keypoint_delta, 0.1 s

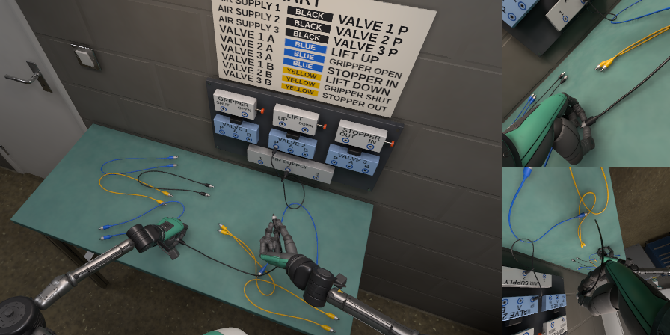R 61 839 426, -14 -2 99, -58 81 -7, 4, tips 14 37 125, 25 55 126, 6 56 126, -10 43 57, -22 42 52. L -254 1109 510, -1 100 0, -52 -1 -86, 1, tips 18 -34 106, 19 -58 107, 6 -44 71, -10 -40 63, -21 -39 57. Base. Camera 1104, -1 80 59, 100 1 0

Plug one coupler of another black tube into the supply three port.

R500500500497504500502497501t501511497i498494497m500494498r500500500l500500500 L500498500498501497502501504t500502500i500498500m500500501r500500501l500500501
